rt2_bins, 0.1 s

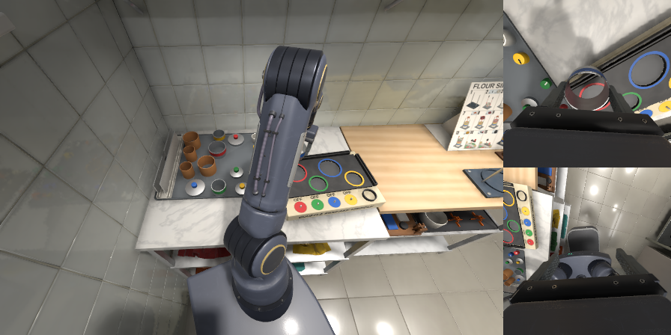R 369 -79 463, 0 0 -100, 0 -100 0, 110. L 372 520 125, 0 0 -100, 65 -76 0, 78. Base. Head 68 52. Camera 0 71 717, 23 57 -79, 93 -37 0

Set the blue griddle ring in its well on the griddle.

0 128 128 128 128 128 128 0 143 116 127 128 128 128 81 128 128 128 128 128
